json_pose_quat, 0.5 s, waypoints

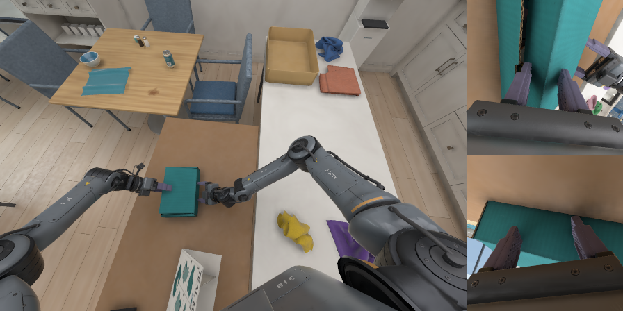R 441 57 45, 53 51 -68, -85 38 -37, 75. L 508 200 106, -26 -59 -76, -30 -70 65, 41. Base. Camera 214 -26 868, 38 -18 -91, -42 -91 0
{"right": {"position": [0.441, 0.057, 0.045], "rotation": [0.399, -0.556, 0.728, 0.049], "gripper": 0.075}, "left": {"position": [0.508, 0.200, 0.106], "rotation": [0.337, 0.919, -0.192, -0.072], "gripper": 0.041}, "base": [0.000, 0.000, 0.000]}

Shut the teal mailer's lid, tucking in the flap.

{"left": {"position": [0.512, 0.209, 0.107], "rotation": [0.205, 0.957, -0.200, -0.044], "gripper": 0.074}}
